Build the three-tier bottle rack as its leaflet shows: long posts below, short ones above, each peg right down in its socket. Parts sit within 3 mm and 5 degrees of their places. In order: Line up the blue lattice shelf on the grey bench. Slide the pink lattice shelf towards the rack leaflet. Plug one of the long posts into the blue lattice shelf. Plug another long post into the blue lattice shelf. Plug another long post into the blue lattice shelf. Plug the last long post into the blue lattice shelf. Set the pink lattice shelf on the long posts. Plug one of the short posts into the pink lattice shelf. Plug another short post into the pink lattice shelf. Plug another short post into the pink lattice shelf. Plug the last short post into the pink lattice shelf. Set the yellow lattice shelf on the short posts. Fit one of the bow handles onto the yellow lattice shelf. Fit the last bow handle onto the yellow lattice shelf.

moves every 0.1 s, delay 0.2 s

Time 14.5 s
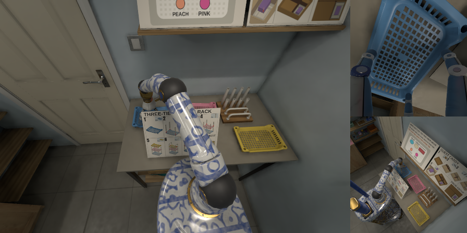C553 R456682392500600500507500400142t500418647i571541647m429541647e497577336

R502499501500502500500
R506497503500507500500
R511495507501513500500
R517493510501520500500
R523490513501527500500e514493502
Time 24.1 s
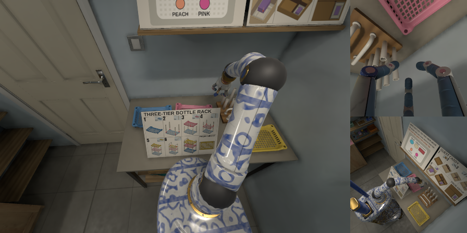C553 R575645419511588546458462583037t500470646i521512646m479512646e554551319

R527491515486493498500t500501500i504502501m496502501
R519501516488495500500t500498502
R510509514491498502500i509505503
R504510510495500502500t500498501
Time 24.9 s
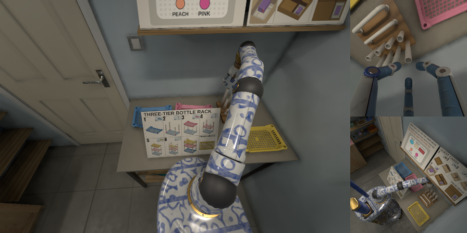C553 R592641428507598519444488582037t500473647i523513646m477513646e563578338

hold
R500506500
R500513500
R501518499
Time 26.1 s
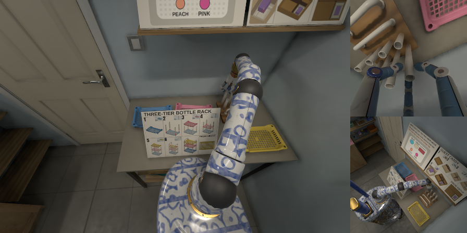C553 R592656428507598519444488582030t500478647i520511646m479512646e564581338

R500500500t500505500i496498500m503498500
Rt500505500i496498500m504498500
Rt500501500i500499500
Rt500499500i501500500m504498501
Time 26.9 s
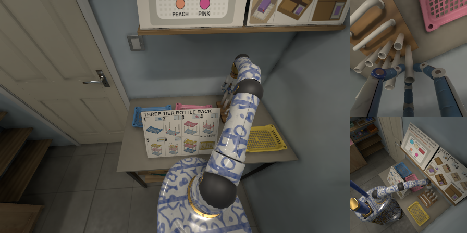C553 R592656428507598519444488582019t500483647i517510647m486508647e564580338

R500490500
R500480499t500508497i489494495m509495495
R497471493504500498500t500509496i488493494m510495494
R495465487508500496500m510495495
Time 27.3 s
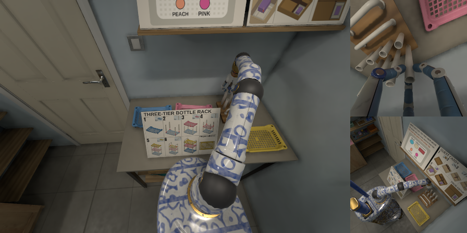C553 R592653428507598519444488582015t500485646i516509646m488507646e564580338

R493459479512500495500t500509496i487492494
R490457475513500495500t500510495i486491492m512493493
R484459473513499495500t500512494i484490491m513493492
R477465474513498496500i483490491m514492492
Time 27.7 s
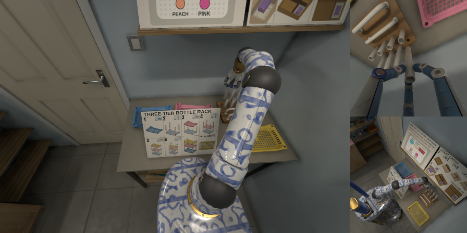C553 R590637422513593533444480580015t500486646i516509646m488507646e561561327

R465479483511495497500t500510495i486491492m511494494
R455492492508492497500t500509496i487492493m510495495
R451499499506491498500i488493494m509496496
R453500500505491499500
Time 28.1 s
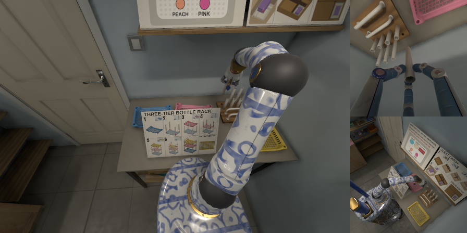C553 R578624414516584551438469572014t500486646i515509646m488506645e552542308

R464500500504493499500
R476500500503495499500
R487501500
R495500500501499501500
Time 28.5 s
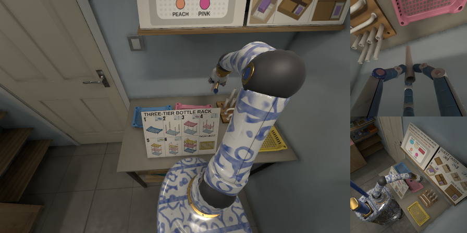C553 R559624414512580559429465561015t500486646i515510646m488507646e545538303

hold
R500500500
R500500500
hold
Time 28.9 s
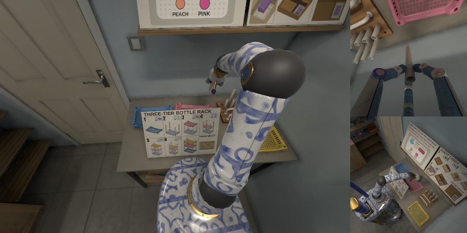C553 R557624414510579560428464560015t500486646i515510646m488507646e544538302

B500501500
B501508500
B503519500
B504532500
R498500500500500499500 B505540500
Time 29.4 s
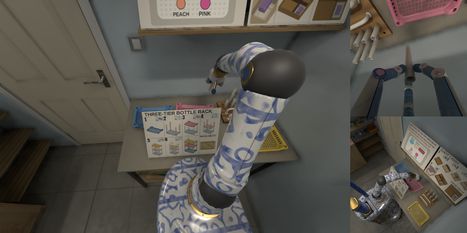C553 R557624414510579560428464560015t500486646i515510646m488507646e544538302

B506544500
B506542500
B505537500
B503526500
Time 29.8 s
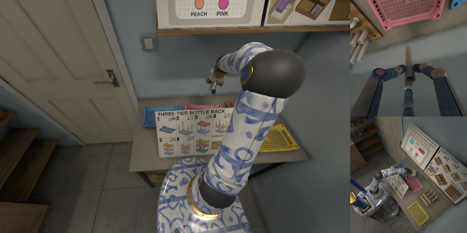C553 R557624413511579560428464560015t500486646i515510646m488507646e546538302

B501513500
Rt500508496i488491493
hold
hold
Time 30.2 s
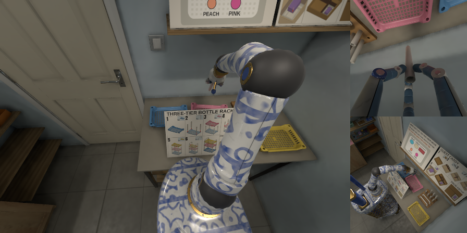C553 R557624414511579560428465560015t500486646i515510646m488507646e544538302

R488499500500498500500
R477498500500495500500
R463498500500492500500
R454498501500491500500
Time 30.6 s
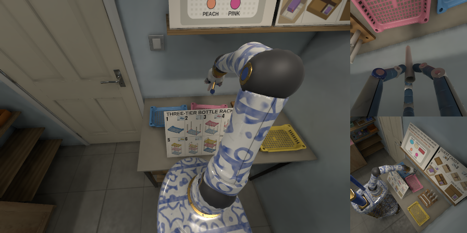C553 R553624414509579561427464558015t500485646i516509646m488507646e543537302

R449498501501490500500
R448499501501489500500
R447501501500489501500
R447503501500490501500
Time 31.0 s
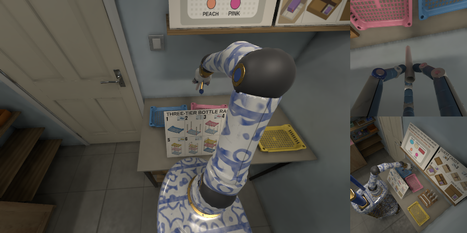C553 R533623414501578562419464547015t500485646i516509646m488507646e539537302

R448504501501490500500
R448505501501490500500
R448506501499490500500
R447507501498490500500i487492493m509497496
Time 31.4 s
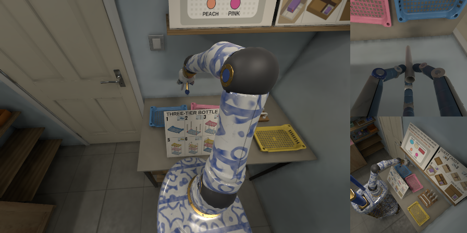C553 R509624414491578562413464533015t500485646i516509646m488507646e534537304

R448507502496490499500
R449508502493490498500
R450509502489490496500
R454508502486492495500
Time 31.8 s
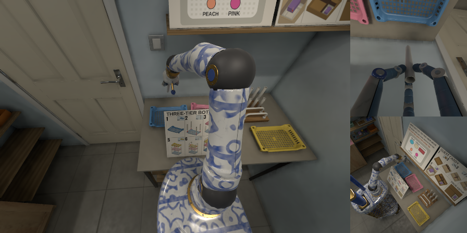C553 R485628415484582556408467522015t500486646i516509646m488507646e528541311

R460508502485493494500
R465508503485494494500
R467508503485495494500
R469509503485495494500t500509496i486492492m510496495
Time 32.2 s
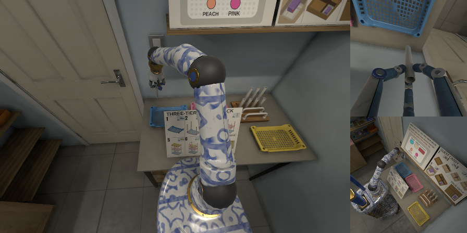C553 R468632415485591538404477517015t500486646i516509646m488507646e520552324

R475515502488496495500t500510495i484491491m511495494
R484522501492498497500t500512495i483490490m513494493
R493524501497499499500t500510495i485490491m511495494
R498522501t500508497i487492493m509497496
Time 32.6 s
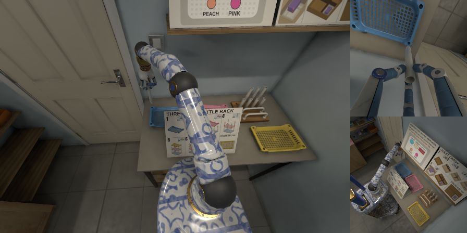C553 R454639415492599515401490513014t500486646i515510646m488507646e506572337

R500513500
Rt500509496i486491492m509496495
Rt499508496i487492493m509496496
hold
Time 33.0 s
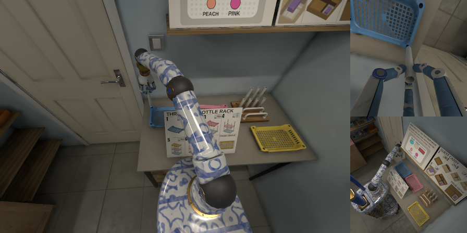C553 R453646415493599513401491513015t500486646i515510646m488507646e504578339

hold
R502501501
R503503501
R503504501
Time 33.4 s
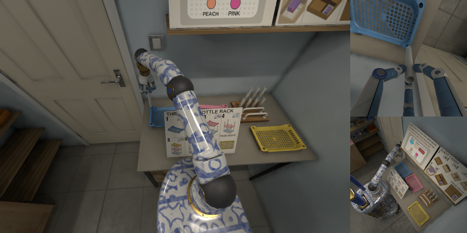C553 R453646415493599513401491513015t500486646i515510646m488507646e504577339

R502504501
R501505500
R500506500
R500505500
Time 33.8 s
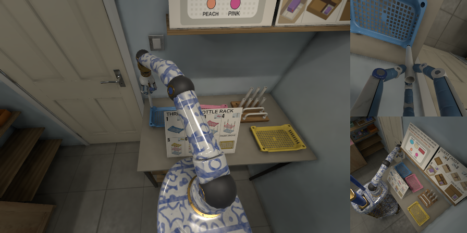C553 R454648415493599513401491513015t500486646i515510646m488507646e504578339

R500505500
R500505500
R500505500
R500505500
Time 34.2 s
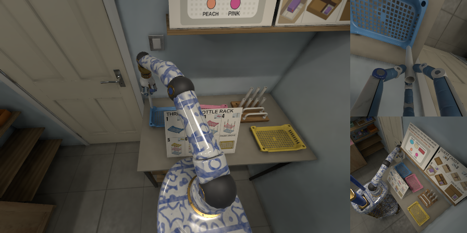C553 R454651415493599513401491513015t500486646i515510646m488507646e504578340

R500505500
R500505500
R500505500
R500505500
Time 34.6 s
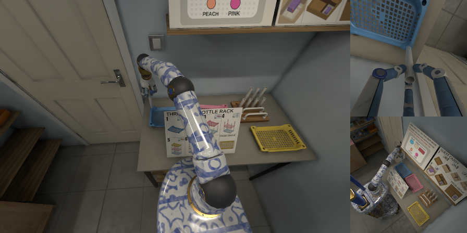C553 R454653416493599513401491513015t500486646i515510646m488507646e504579340

R500499500t499510495i485490491m511496494
R500499500t499510495
Rt499510495
Rt499510495
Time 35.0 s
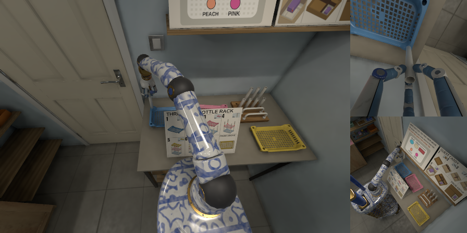C553 R454653416493599513401491513014t500486646i515510646m488507646e504579340

Rt499510495
hold
Rt499506497i490493495m507497497
Rt500502499i497498499m502499499
R501499500t500499500i501500500m499500500
Rt500499500i501501500m499501500
Rt500498500i501501500m498501500
Rt500498500i502501500m498502500
Rt500492500i506503500m494504500
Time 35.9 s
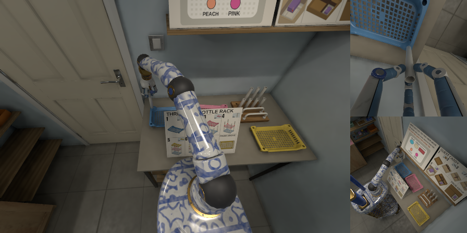C553 R454653416493599513401491513019t500484646i517511647m486508646e504579340

Rt500490500i507503500m492505500
Ri504502500m493504500
hold
hold
hold
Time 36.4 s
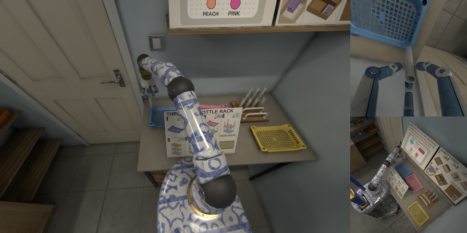C553 R454653416493599513401491513035t500474646i523514647m479513646e504579340

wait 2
R500499500
R500498499
R500494499
R500487500
R503480500501501500500
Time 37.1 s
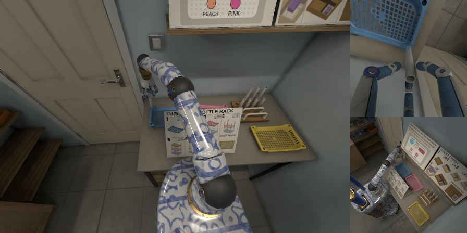C553 R454653415493599513401491513037t500473646i523514647m477514646e505579340

R511477500505502502500
R521479500509504504500
R529488499512506505500
R533497499514507506500
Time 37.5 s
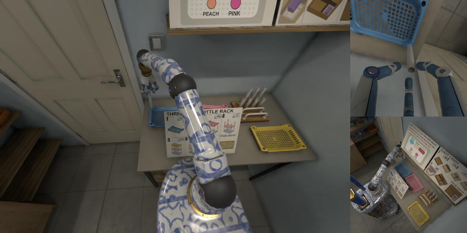C553 R456645416492598517402489514037t500473646i523514647m477514646e507573338

R535500499515507507500
R535500499515507507500
R533501500514507506500
R529501500513506505500
